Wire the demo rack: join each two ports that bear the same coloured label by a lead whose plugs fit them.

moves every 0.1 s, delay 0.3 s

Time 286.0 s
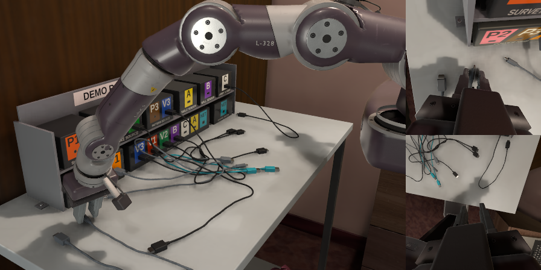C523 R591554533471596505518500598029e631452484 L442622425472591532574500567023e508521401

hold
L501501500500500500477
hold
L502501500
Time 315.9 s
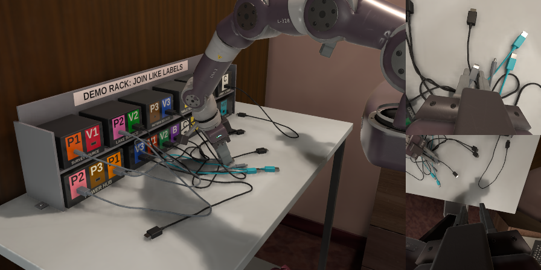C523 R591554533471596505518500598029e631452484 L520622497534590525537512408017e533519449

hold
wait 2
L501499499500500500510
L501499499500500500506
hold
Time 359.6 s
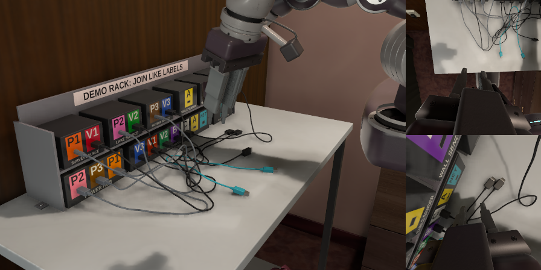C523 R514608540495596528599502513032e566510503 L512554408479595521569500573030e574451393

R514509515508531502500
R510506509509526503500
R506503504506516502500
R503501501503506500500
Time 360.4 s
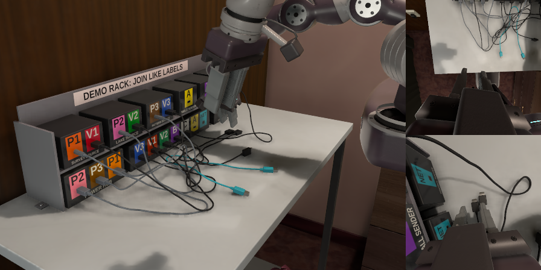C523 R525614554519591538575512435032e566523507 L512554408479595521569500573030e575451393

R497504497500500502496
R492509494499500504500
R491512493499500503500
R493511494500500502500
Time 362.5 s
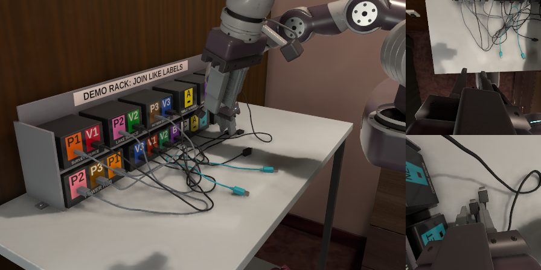C523 R525622554519591538575512434028e565531507 L512554408479595521569500573030e574451393

hold
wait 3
R502495498
R502489496500499501500
R501484495500492500500
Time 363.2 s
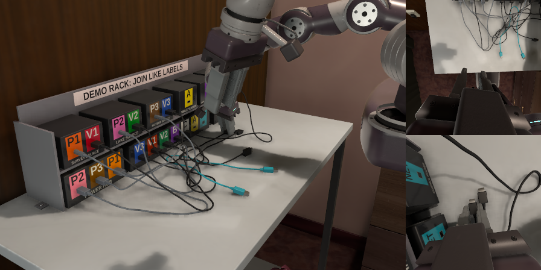C523 R525622554519591538575512434019e565531507 L512554408479595521569500573030e574451393

R500482494500484499500
R499482492499477499500e502466496 Le499501500
R497484491499471499500
R495486489499469499500
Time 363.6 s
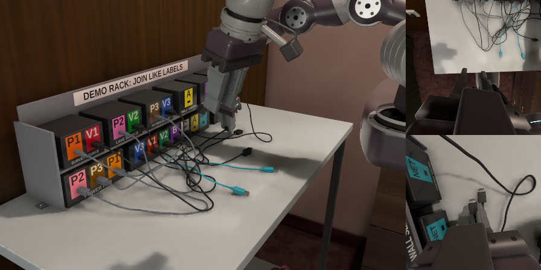C523 R525618553517591539578512439019e565524506 L512554408479596521569500573030e574451393

R493489487499469499500
R491492486499469499500
R489495485500469498500
R487498485500470498500
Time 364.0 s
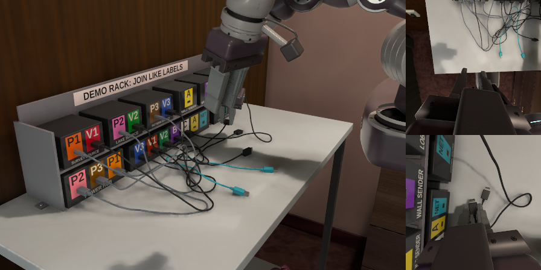C523 R522611548499591542598510481019e567510504 L512554408479595521569500573030e575451393

R486501486500470499500
R484503490500469500500
R483504494500470500500
R486505498500476499500
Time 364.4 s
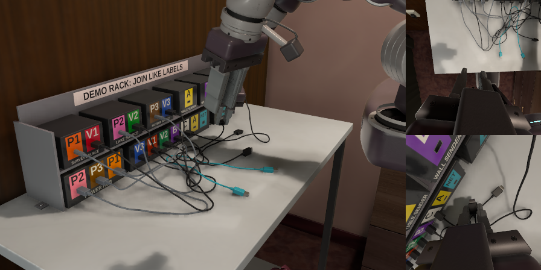C523 R517609541482591537596507528019e569504502 L512554408479595521569500573030e575451393

R490504501500481500500
R492503502500484500500
R493503502500485500500
R494503501500487500500
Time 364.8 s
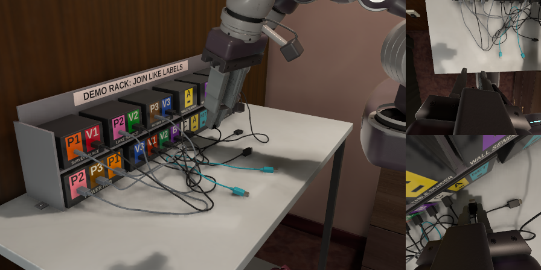C523 R510612539470591528576505564019e568505504 L512554408479595521569500573030e575451393

R494502501501489500500
R495502501501490500500
R496501502500491500500
R498501501500494500500
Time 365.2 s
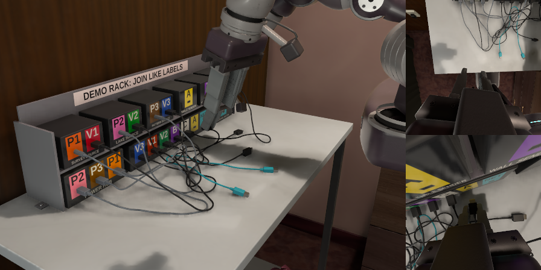C523 R506613540465591521561505579019e567507508 L512554408479595521569500573030e575451393

hold
hold
hold
hold
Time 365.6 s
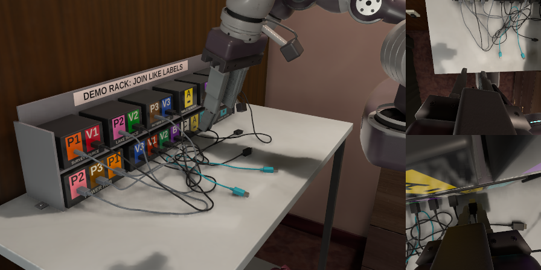C523 R504614541463591518553504585019e567509509 L512554408479595521569500573030e575451393

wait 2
R499499505
R497498509
R496499508
R496501505
R496502503
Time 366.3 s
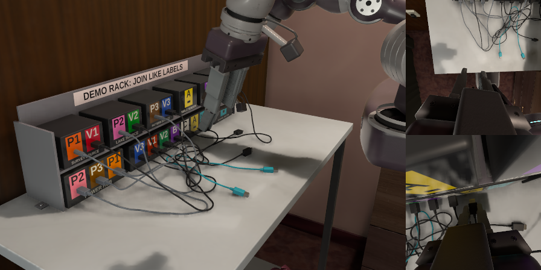C523 R504614542463591518553504585019e567510510 L512554408479595521569500573030e575451393

R495501503
R494500504
R493499505
R490498506501500502500
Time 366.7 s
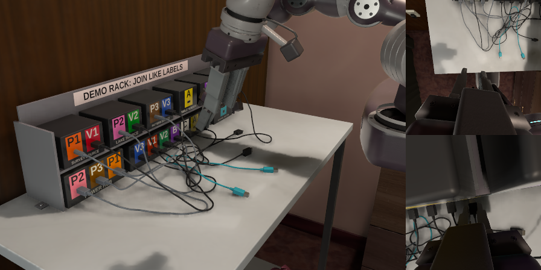C523 R502615544464591518553504585019e567513511 L512554408479595521569500573030e575451393

R488498508
R490498507
R492498505
R498498501
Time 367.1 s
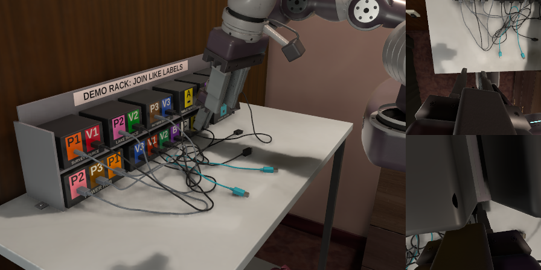C523 R500615546464592518553504585019e566516511 L512554408478595521569500573030e574451393

R503498498501500502500
R505498497500500501500
hold
hold
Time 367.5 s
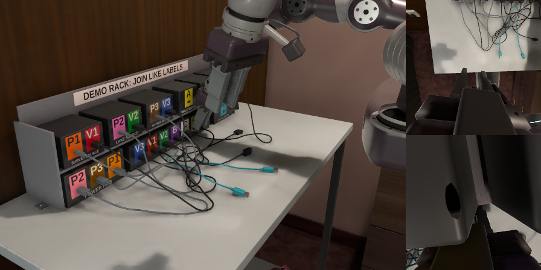C523 R499615546464592518552504585019e566517511 L512554408478595521569500573030e574451393

R502498498
R500498499499500499513
hold
hold
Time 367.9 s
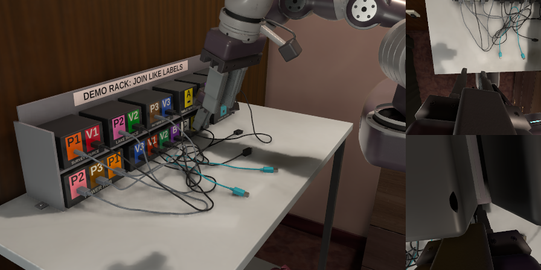C523 R499615546463591519552504585019e566515511 L511554408479596521569500573030e575451393

hold
R502499500
R506493497
R512487493500501500500
